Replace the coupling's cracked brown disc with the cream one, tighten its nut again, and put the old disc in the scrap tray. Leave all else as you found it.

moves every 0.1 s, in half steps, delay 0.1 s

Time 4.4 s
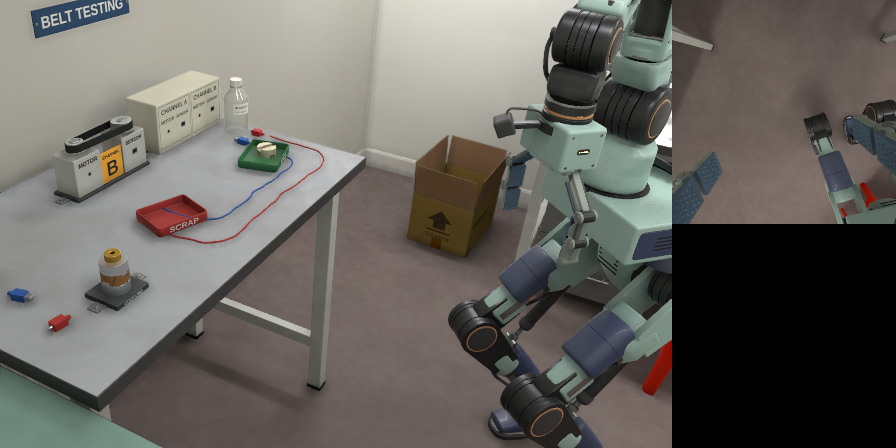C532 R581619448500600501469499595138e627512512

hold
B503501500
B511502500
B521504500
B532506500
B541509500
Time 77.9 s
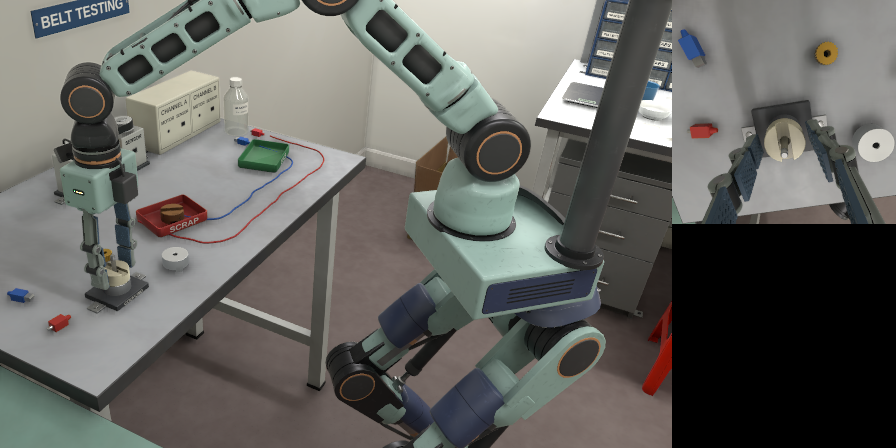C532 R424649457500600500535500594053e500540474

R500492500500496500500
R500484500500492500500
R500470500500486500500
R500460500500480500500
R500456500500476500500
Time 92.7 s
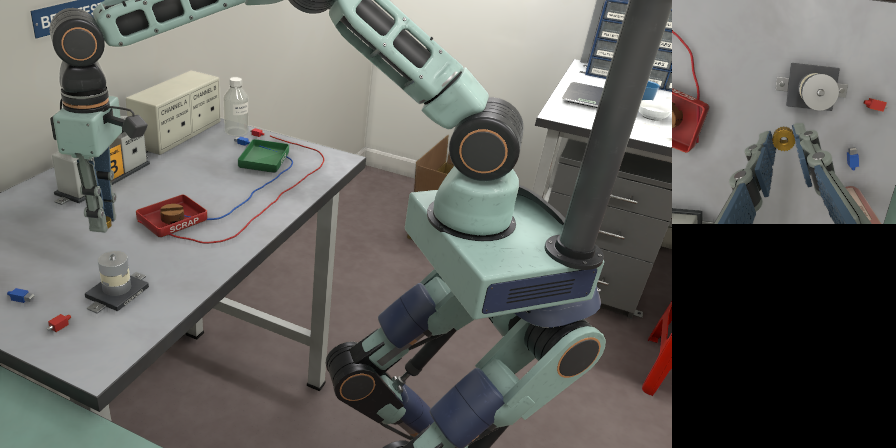C532 R418634468500600500498500400023e497545501

R529502446498464499500
R524506453499468497500
R518512466500474500500
R511514479500482500500
R505510491498490499500
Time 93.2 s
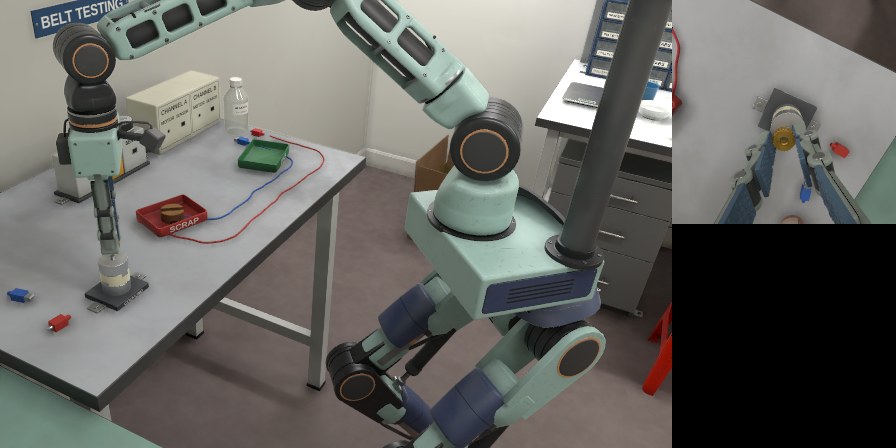C532 R424636457500600500525500403023e498544498

R501506498498494499500
hold
hold
hold
R500504500
R498508499
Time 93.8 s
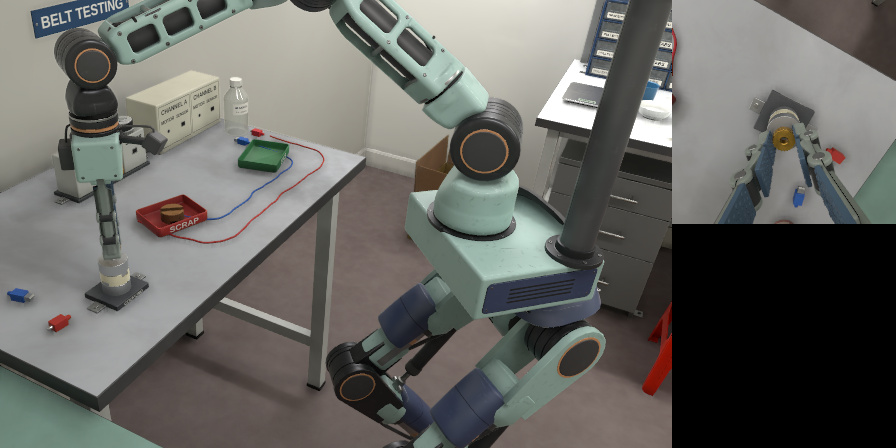C532 R424637457500600500527500404023e497545499

R498510499
R500510500
hold
hold
R500504500500526500500
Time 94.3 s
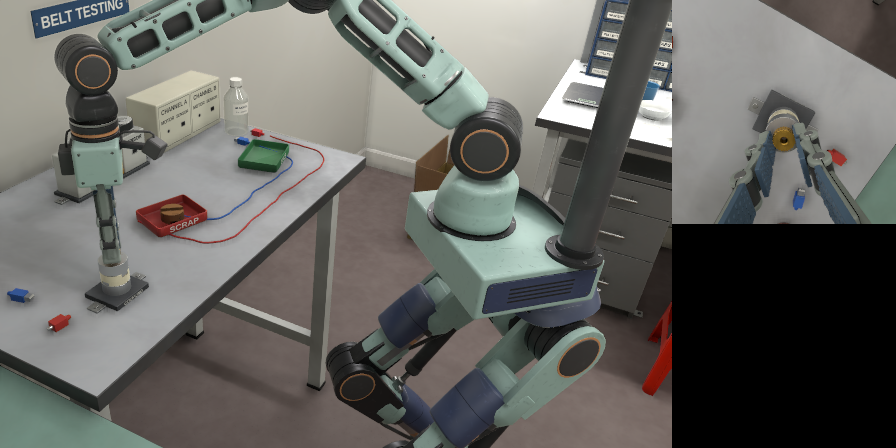C532 R424639457500600500527500404023e497545499

R500502500502554501500e501496492
R500502500503580499500
R500502500501598498500
R500502500500602500500
R500502500500604500500
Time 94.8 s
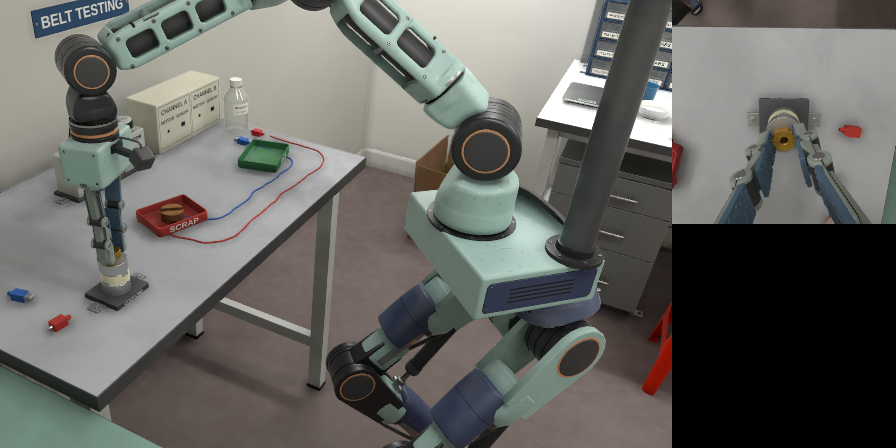C532 R424639457500600500462500407023e498542494

R500502500501604498500
R500502500501604498500
R500502500501604498500
R500502500503604499500
R500500500503604499500
